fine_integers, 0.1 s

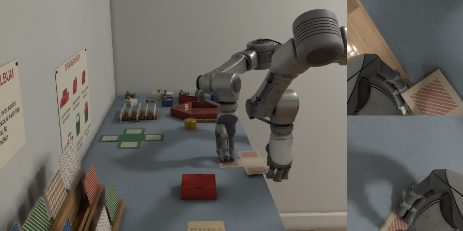R 613 -41 25, -3 64 -77, 3 -77 -64, 18, tips 16 32 134, 25 68 135, 7 65 134, -11 70 131. L 480 49 15, 4 -71 -71, 3 -70 71, 22, tips 15 -32 135, 25 -69 135, 6 -70 135, -11 -70 131. Base. Camera 737 1537 591, 2 -97 -26, -100 -2 -3
61315,-4066,2539,-24469,-546,235,1809,1551,3220,13437,2515,6837,13519,651,6460,13395,-1146,6975,13119,47992,4933,1468,23537,578,252,2162,1538,-3155,13464,2464,-6912,13515,610,-6961,13520,-1115,-6989,13101,0,0,0

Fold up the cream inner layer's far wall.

61238,-3917,1986,-24391,-560,250,2594,1571,3197,13464,2551,7012,13573,646,7877,13786,-1149,6939,13121,48762,4982,3192,23537,569,231,2185,1530,-3104,13430,2463,-6955,13550,658,-6932,13525,-1117,-6986,13104,3,-5,-4
